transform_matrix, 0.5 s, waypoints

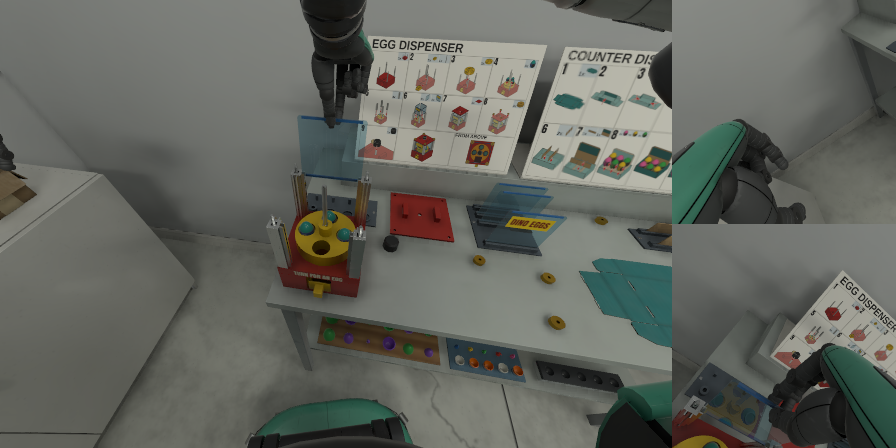R 531 -47 1113, -1 0 -100, 96 -28 -1, 0, tips 16 39 124, 24 52 126, 6 52 125, -10 43 56, -22 42 51. L 454 439 1088, 0 0 -100, -97 25 0, 24, tips 15 -20 124, 15 -74 125, 6 -44 74, -10 -40 66, -22 -39 60. Base. Head -6 41. Camera 137 -9 1294, 66 -8 -75, -11 -99 1
right matrix: 0.283 0.959 -0.009 0.531 0.959 -0.283 -0.003 -0.047 -0.006 -0.008 -1.000 1.113; gripper: 0.000; thumb: 0.016 0.039 0.124; index: 0.024 0.052 0.126; middle: 0.006 0.052 0.125; ring: -0.010 0.043 0.056; little: -0.022 0.042 0.051
left matrix: -0.251 -0.968 0.001 0.454 -0.968 0.251 -0.005 0.439 0.004 -0.002 -1.000 1.088; gripper: 0.024; thumb: 0.015 -0.020 0.124; index: 0.015 -0.074 0.125; middle: 0.006 -0.044 0.074; ring: -0.010 -0.040 0.066; little: -0.022 -0.039 0.060
base: 0.000 0.000 0.000
head: -0.106 0.723

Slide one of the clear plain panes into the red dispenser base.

right matrix: 0.283 0.959 -0.010 0.529 0.959 -0.283 -0.003 -0.046 -0.006 -0.009 -1.000 1.087; thumb: 0.020 0.060 0.115; index: 0.021 0.040 0.121; middle: 0.005 0.043 0.120; little: -0.021 0.041 0.052
left thumb: 0.015 -0.019 0.124; index: 0.015 -0.073 0.125; ring: -0.010 -0.040 0.065; little: -0.021 -0.039 0.060
head: -0.104 0.722
